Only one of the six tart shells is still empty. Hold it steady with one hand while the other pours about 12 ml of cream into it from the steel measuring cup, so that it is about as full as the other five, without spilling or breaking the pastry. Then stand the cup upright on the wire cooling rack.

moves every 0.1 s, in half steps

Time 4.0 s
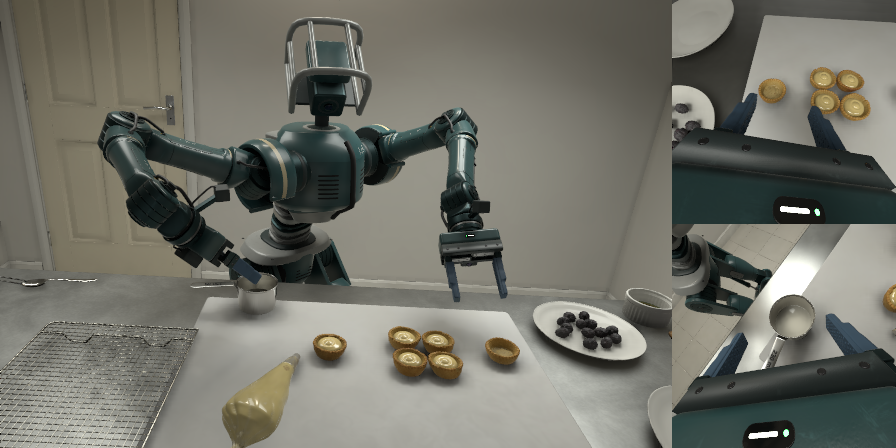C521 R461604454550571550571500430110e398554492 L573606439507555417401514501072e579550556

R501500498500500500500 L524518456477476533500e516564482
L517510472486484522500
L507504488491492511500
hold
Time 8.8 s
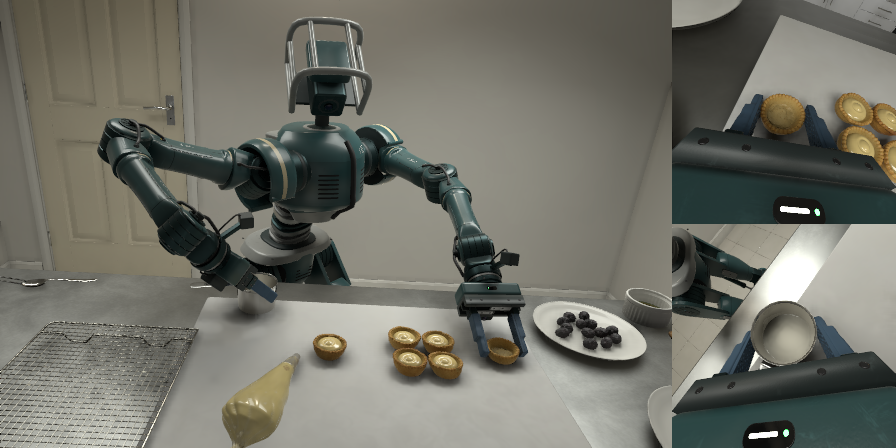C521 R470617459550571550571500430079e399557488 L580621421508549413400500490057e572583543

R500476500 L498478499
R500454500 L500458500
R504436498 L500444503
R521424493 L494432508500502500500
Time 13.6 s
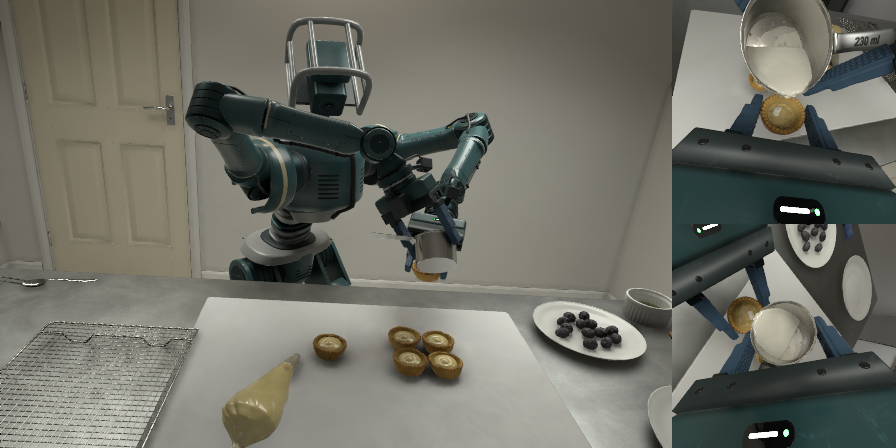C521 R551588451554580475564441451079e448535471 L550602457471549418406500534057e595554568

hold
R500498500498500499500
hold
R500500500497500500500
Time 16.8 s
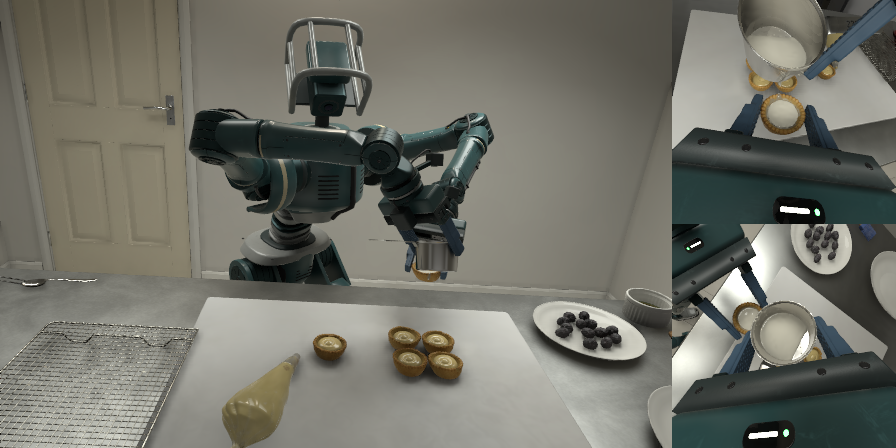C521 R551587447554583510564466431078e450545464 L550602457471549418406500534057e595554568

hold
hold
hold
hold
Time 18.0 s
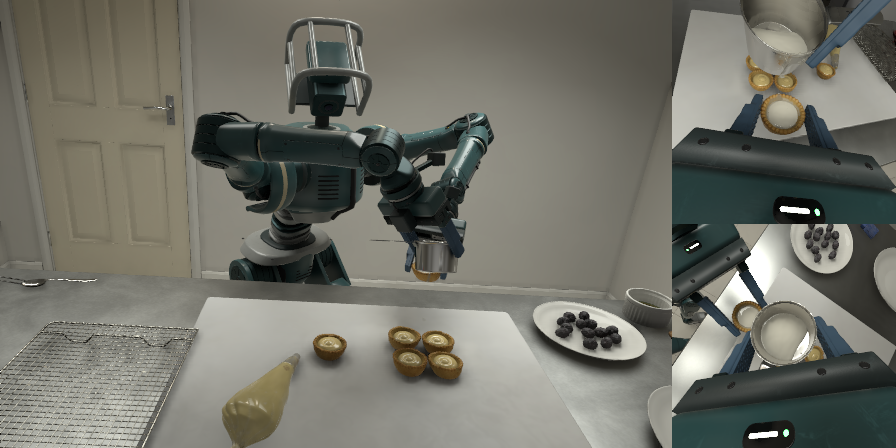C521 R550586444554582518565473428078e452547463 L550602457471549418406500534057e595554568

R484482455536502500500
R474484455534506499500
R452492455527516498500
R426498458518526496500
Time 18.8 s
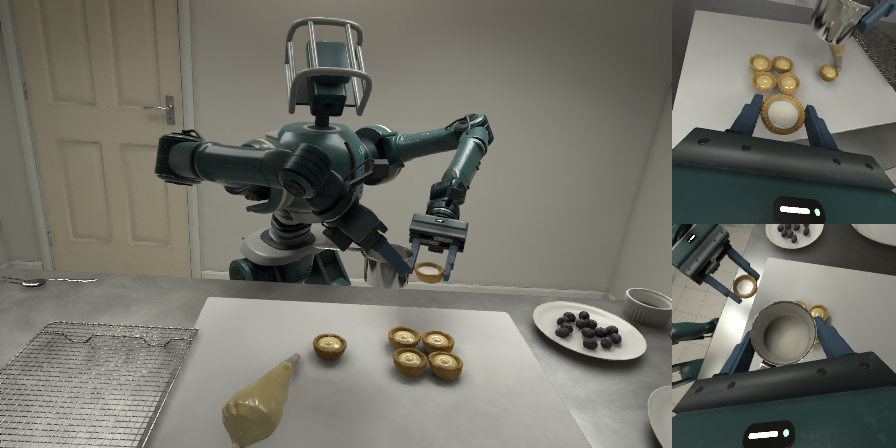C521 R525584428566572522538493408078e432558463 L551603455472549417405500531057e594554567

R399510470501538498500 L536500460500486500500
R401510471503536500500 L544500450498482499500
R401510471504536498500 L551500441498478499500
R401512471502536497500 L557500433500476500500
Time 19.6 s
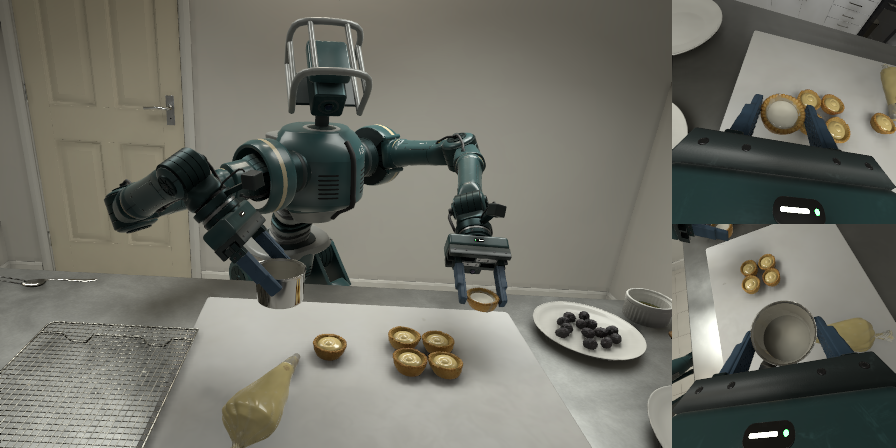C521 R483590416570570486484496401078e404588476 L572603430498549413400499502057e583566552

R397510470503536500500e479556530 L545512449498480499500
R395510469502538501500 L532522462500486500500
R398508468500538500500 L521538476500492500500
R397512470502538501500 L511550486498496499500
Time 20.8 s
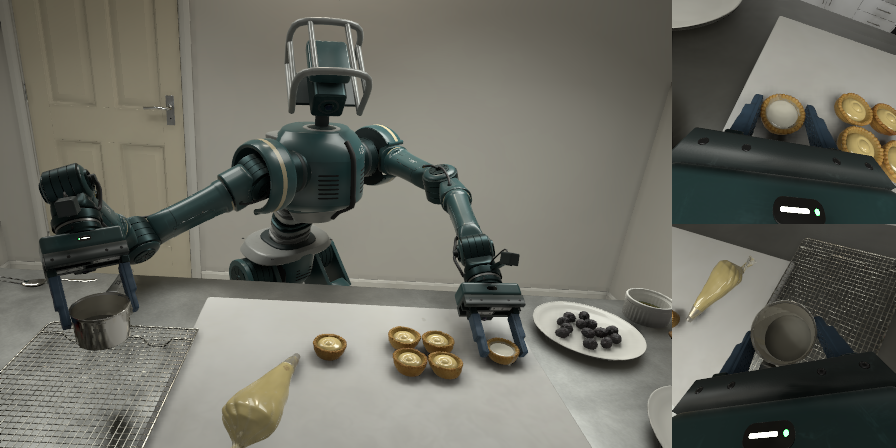C521 R423600399543571444420501440078e399609489 L580621421508548413400500491057e572583543

R491566498499504502500
R498552499 L500500500
R500536500
R500522500
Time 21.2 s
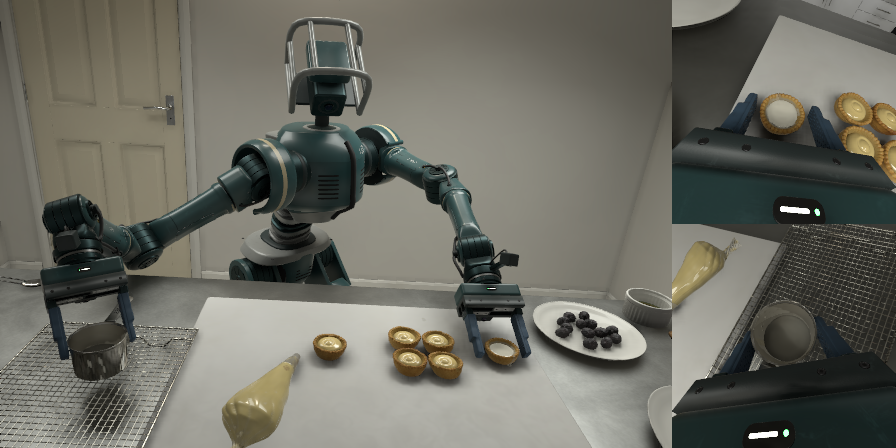C521 R421613398540571442418499442078e399615493 L580621421508548413400500491071e572583543

R500512503
hold
R497504500501500498500
hold
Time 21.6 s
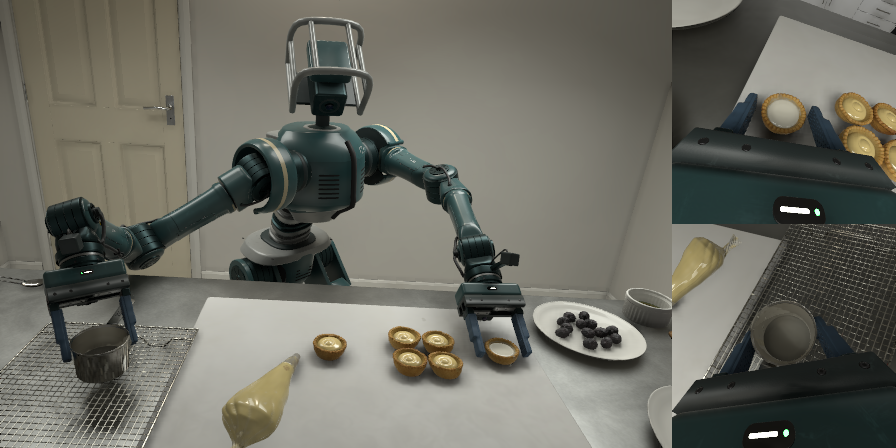C521 R421614399540571442418499442078e399616494 L580621421508548413400500491071e572583543

R497504498
hold
L497500498
L495500496
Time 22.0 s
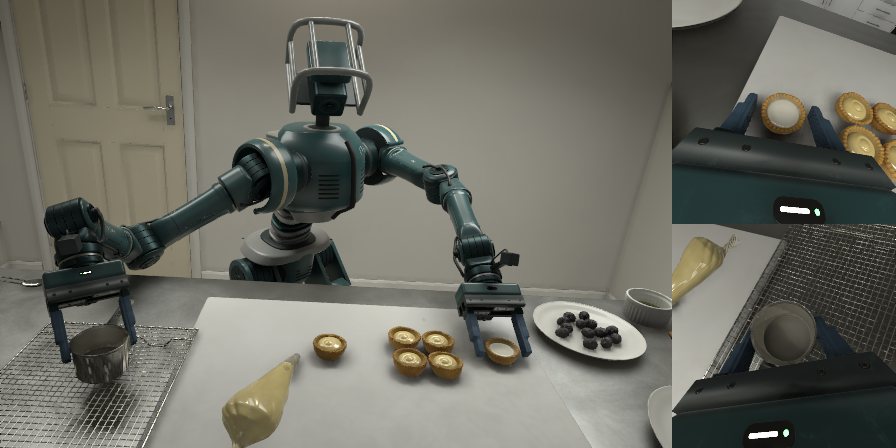C521 R421614399541571442418500442078e399616494 L580621421508548413400500491071e572583543

hold
L498500496
hold
hold
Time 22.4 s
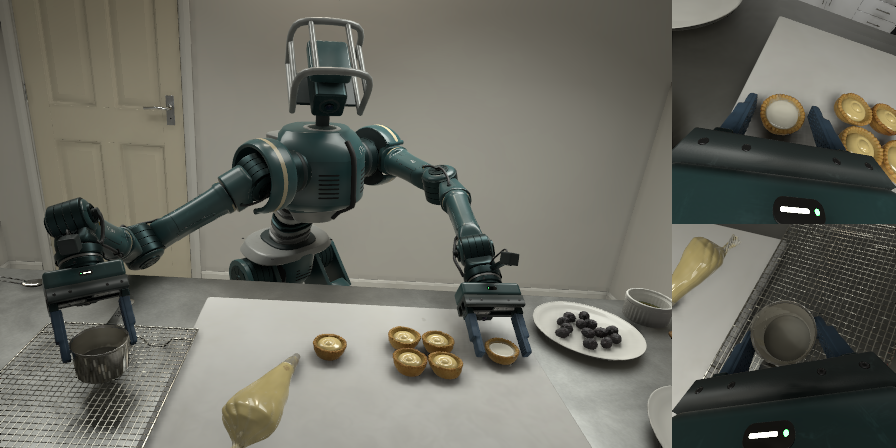C521 R421614399541571442418500442078e399616494 L580621421508548413400500491071e571584543

R498504499500500500522
R497504498
hold
R497506498501500498500
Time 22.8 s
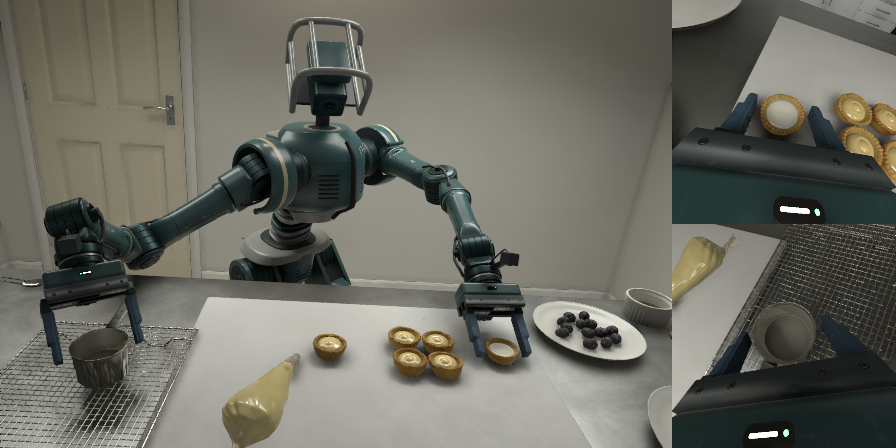C521 R421614399540571442418499442101e399616494 L580621421508548413400500491071e571584543

hold
hold
L497494500
L498484506
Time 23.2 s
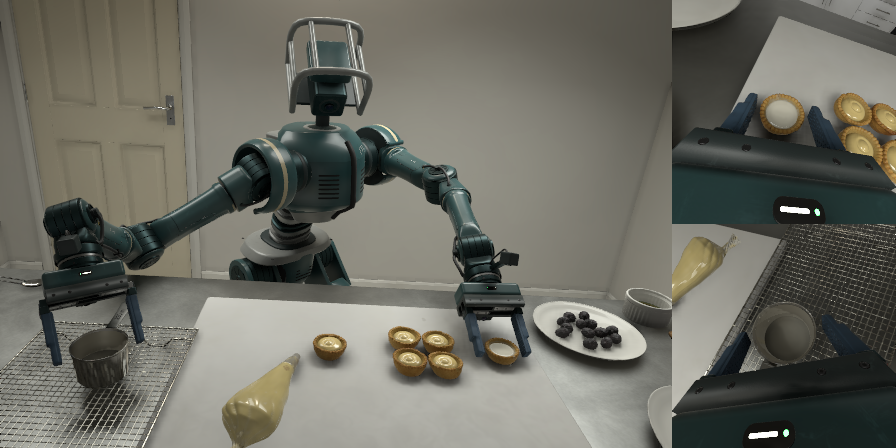C521 R421614399541571442418500442100e399616494 L580621421508548413400500491071e572583543

R497498500 L499468514
R495488503 L497450526
R490470510 L495434539e536404536
R484446518 L493420551e534394544
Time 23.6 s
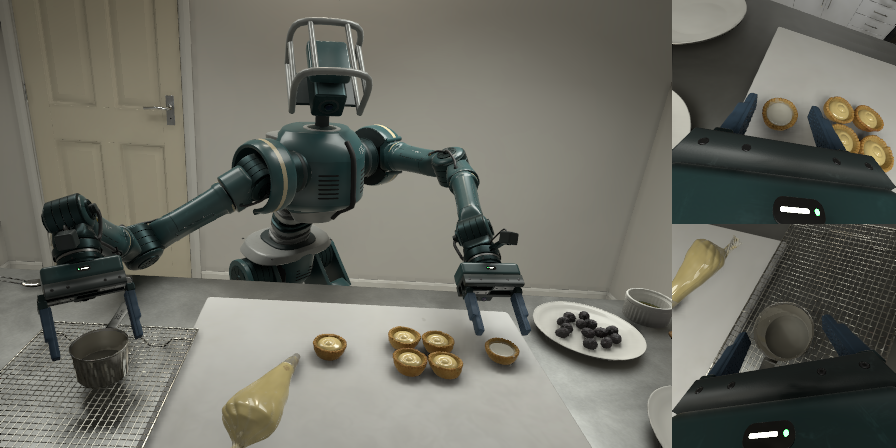C521 R420612400541571442418500442100e398615493 L579611426508548413400500491071e579570548

R481426528 L494416556
R477416536 L497418553
R476418534 L496434538502500501500
R477422530 L497454523
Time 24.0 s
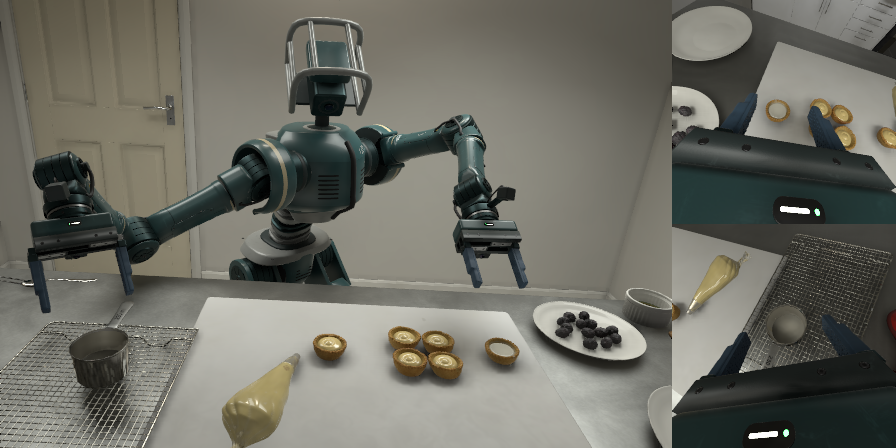C521 R415595407541571442418500442100e397609491 L579594437508548413400500491071e584553558

R483436522 L496478512
R490456515 L499492504
R495478506
R499492502
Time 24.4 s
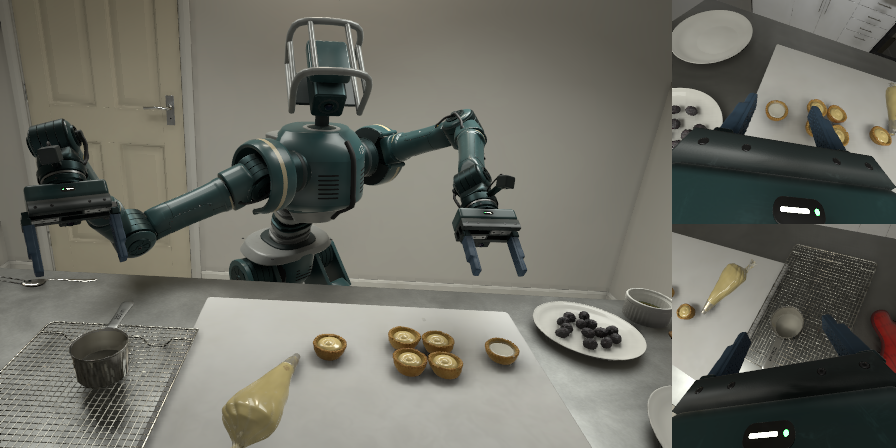C521 R412585410541571442418500442100e398605488 L578591438508548413400500491071e585551559

hold
R500500500
hold
hold
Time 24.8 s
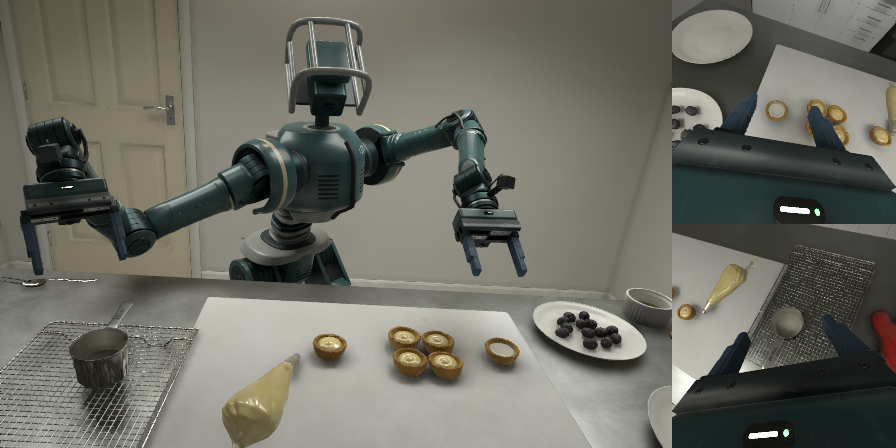C521 R412585410541571442418500442100e398604488 L578591438508548413400500491071e585551559

hold
L502502501
hold
hold
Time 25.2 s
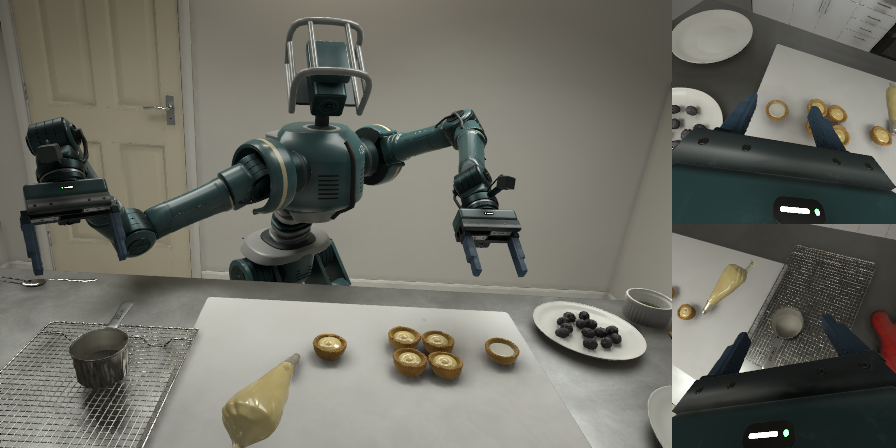C521 R412585410541571442418500442100e398604488 L578591438508548413400500491071e585551559

hold
hold
hold
hold
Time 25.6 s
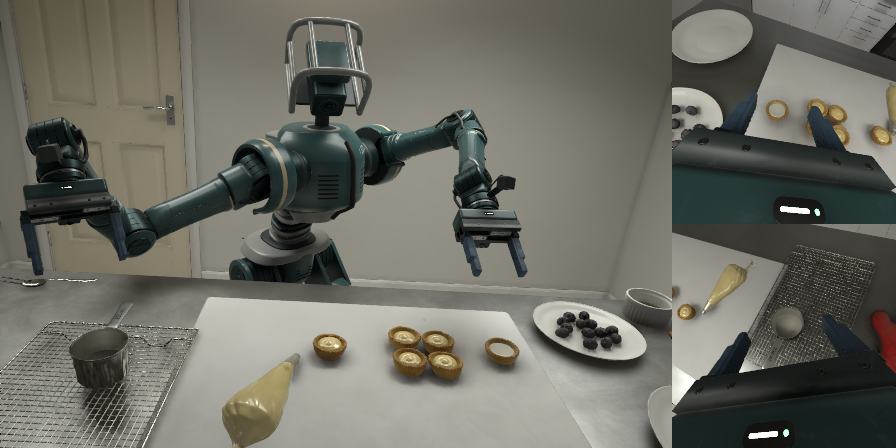C521 R412585410541571442418500442100e398604488 L578592439508549413400500491071e585551559

hold
hold
hold
hold
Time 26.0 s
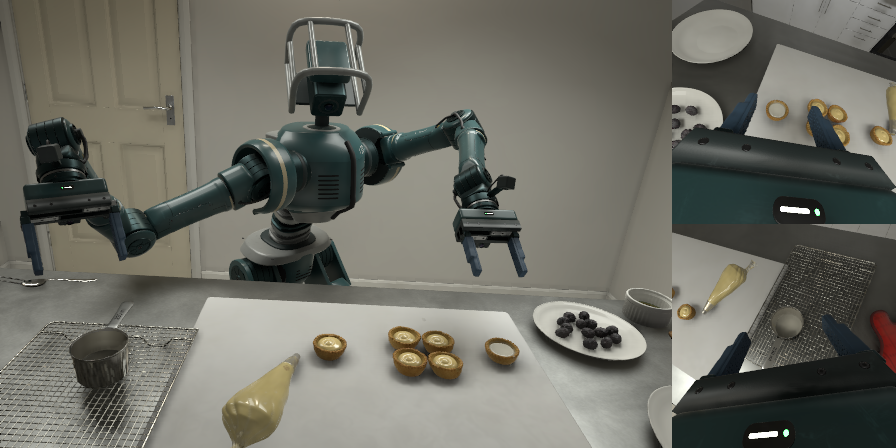C521 R412585410541571442418500442100e398604488 L579592439508549413400500491071e585551559

hold
hold
hold
hold
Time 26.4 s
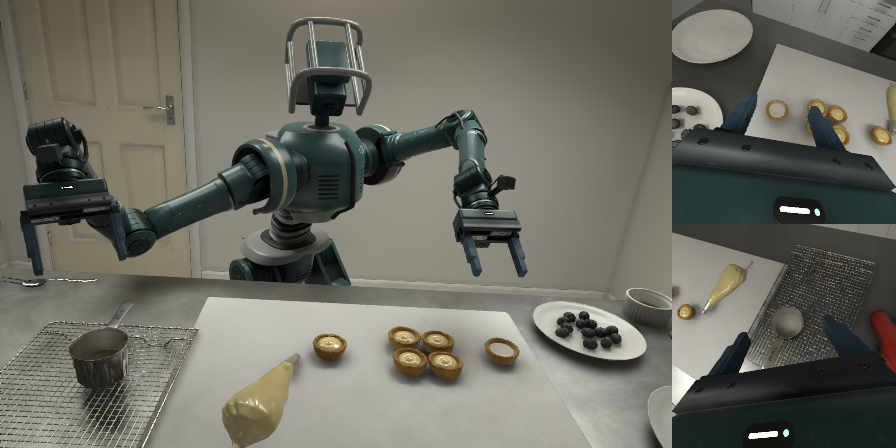C521 R412585410541571442418500442100e398604488 L579592439508548413400500491071e585551559

done
